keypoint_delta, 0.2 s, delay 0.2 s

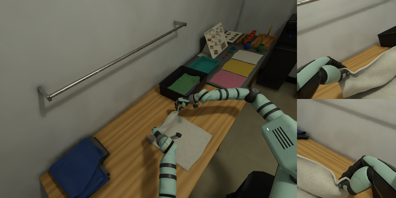R 128 752 693, -46 87 -17, -72 -25 65, 0, tips 11 30 103, 17 36 103, 4 38 104. L -4 752 508, 10 86 50, 70 30 -65, 0, tips 18 -58 97, 17 -71 108, 3 -39 101. Base. Camera 1644, -6 68 73, 100 9 0

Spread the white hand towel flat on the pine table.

R479479522486494507487492506t506527487i497484490m500492495 L474477521490494514490491513t500490493i499507500m500503499
